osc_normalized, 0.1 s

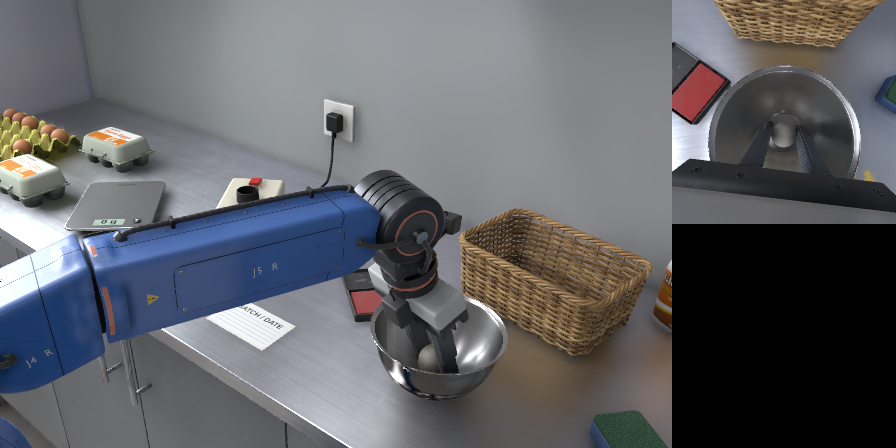R 747 -120 945, 34 -1 -94, 0 -100 1, 42. Camera 220 -594 1541, 52 71 -48, 81 -59 1

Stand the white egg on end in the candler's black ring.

[0.001, 0.002, 0.031, 0.000, 0.000, 0.000, 0.39]
